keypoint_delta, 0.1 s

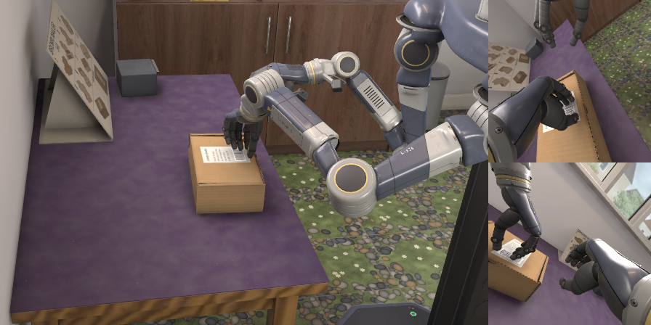R 87 714 1515, -61 79 -9, -78 -62 -12, 34, tips 15 22 125, 21 71 126, 4 71 126, -13 72 122, -27 74 110. L 61 778 1376, 1 100 -2, 32 -2 -95, 24, tips 15 -27 125, 21 -67 126, 4 -66 125, -12 -66 122, -27 -69 109. Base. Camera 876, 3 51 86, 100 -7 0

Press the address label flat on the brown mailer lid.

R500500500504502501497497499t500500500l500500500 L495496514501501500501501500t501500500i500500499m500499501l500500500 B500500500
